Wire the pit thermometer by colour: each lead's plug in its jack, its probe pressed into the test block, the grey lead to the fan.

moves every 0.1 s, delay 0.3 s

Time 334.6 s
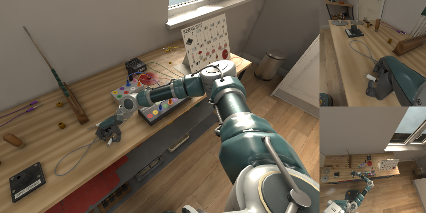C550 R439648325493591458402500518015t518526606i517568608m506543574r490540566l479539560e541569333

hold
R500501498
R500503498
R500505498
R500505499
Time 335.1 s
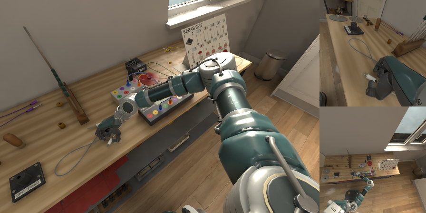C550 R439648325493593465402500518015t518526606i517568608m506543574r490540566l479539560e539565334

R500505499
R500506499
R500506499
R500499498
R500499498t499500500
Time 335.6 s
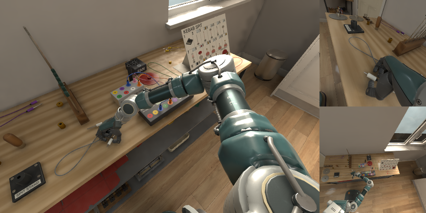C550 R439650325493593465402500518015t518526606i517568608m506543574r490540566l479539560e539567334

hold
hold
hold
hold
hold
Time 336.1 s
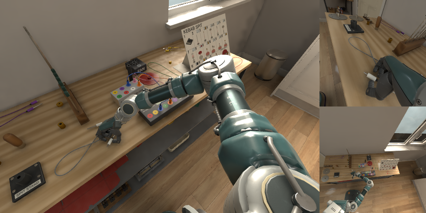C550 R439650325493593465402500518015t517526606i517568608m506543574r490540566l479539560e539567334

R500501499
hold
hold
Rt500503500i500497500
Rt500505500i500495500
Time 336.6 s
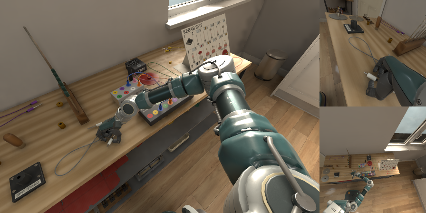C550 R439650325493593465402500518015t517526606i517568608m506543574r490540566l479539560e539567334

R500500498
Ri500495500
Ri500495500
Rt500501500i500495500
Rt500502500i500495500
Rt501503500i501495500
